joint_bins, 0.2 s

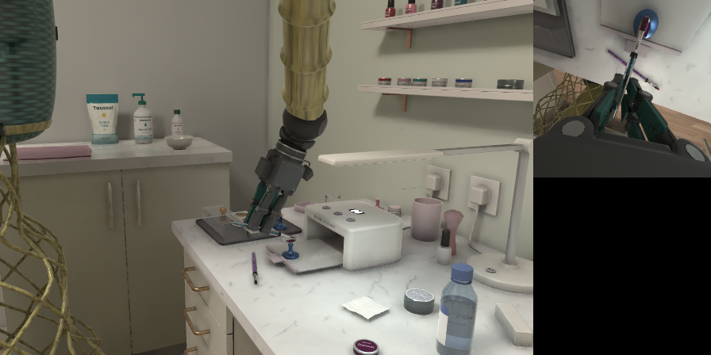R joints 106 53 33 112 112 51 42, 535 -320 102, -33 19 -92, -12 -98 -16, 9. Torso joints 797. Camera 126 -1118 394, 46 86 -22, 88 -47 1

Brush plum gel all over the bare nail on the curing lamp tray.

127 127 129 127 129 128 127 0 128
